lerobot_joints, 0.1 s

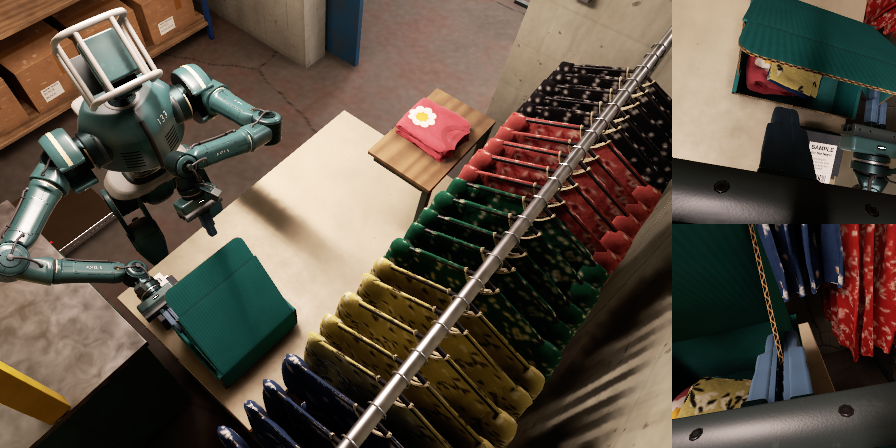R joints 89 54 -123 114 -21 -59 119, 577 -232 187, 98 7 -19, 7 -100 0, 3. L joints 99 10 -73 93 75 -101 86, 482 -30 362, 42 -5 -90, 8 -99 10, 0. Torso joints 424. Base. Camera 1206 -268 1501, -39 37 -84, 66 75 3
{"right_j1.pos": 88.8, "right_j2.pos": 53.8, "right_j3.pos": -123.0, "right_j4.pos": 113.7, "right_j5.pos": -21.1, "right_j6.pos": -58.7, "right_j7.pos": 118.9, "right_grip.pos": 2, "left_j1.pos": 99.4, "left_j2.pos": 9.9, "left_j3.pos": -73.0, "left_j4.pos": 92.8, "left_j5.pos": 75.3, "left_j6.pos": -101.4, "left_j7.pos": 85.5, "left_grip.pos": 0, "t1.pos": 423.8, "forward.pos": 0.0, "left.pos": 0.0, "turn_left.pos": 0.0}

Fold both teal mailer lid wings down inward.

{"right_j1.pos": 88.7, "right_j2.pos": 53.7, "right_j3.pos": -123.0, "right_j4.pos": 113.6, "right_j5.pos": -21.2, "right_j6.pos": -58.9, "right_j7.pos": 119.0, "right_grip.pos": 4, "left_j1.pos": 103.6, "left_j2.pos": 3.8, "left_j3.pos": -75.8, "left_j4.pos": 79.6, "left_j5.pos": 80.3, "left_j6.pos": -100.7, "left_j7.pos": 81.0, "left_grip.pos": 2, "t1.pos": 423.6, "forward.pos": -0.1, "left.pos": 0.2, "turn_left.pos": 0.0}
